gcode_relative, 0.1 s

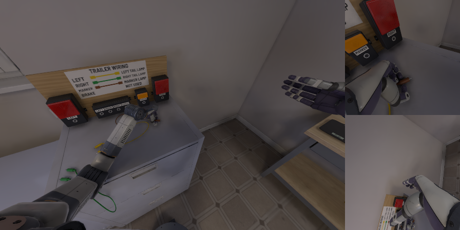R 486 -319 396, 48 87 13, 84 -41 -35, 96, tips 15 -12 123, 21 106 124, 4 106 125, -13 107 122, -28 104 102. L 647 170 -1, 5 -37 -93, -99 -12 0, 10, tips 18 -29 107, 17 -65 108, 6 -44 74, -10 -40 66, -21 -39 59. Base. Head 6 43. Camera 132 10 550, 73 8 -68, 11 -99 0

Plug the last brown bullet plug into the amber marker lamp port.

T2 G91 G1 X-0.1 Y-0.3 Z-0.7 A0.0 B0.0 C0.0 S10.4
